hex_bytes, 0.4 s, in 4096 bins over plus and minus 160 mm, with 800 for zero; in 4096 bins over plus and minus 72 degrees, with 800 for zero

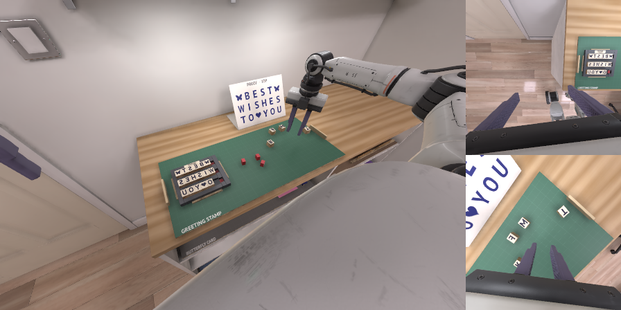R 265 421 531, 0 100 -1, 84 0 -54, 36. L -377 196 108, 0 100 0, 82 0 58, 128. Base. Camera 493, 0 74 68, 100 0 0

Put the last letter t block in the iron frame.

C3798387A8007FEB9FB7A800800800800800800000800800800
